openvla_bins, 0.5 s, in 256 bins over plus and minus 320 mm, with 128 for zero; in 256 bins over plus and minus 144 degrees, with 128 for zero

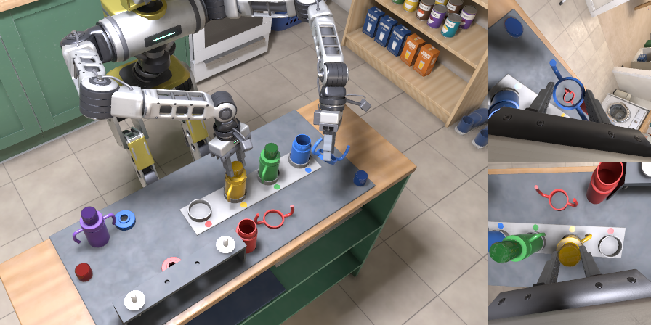R -23 13 1310, 14 72 68, -65 58 -48, 37. L 229 -27 1287, -1 95 32, -29 31 -91, 57. Base. Camera 1185, 4 -61 -79

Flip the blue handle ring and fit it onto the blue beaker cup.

128 129 129 128 128 128 122 112 108 113 101 121 145 110 128 128 128
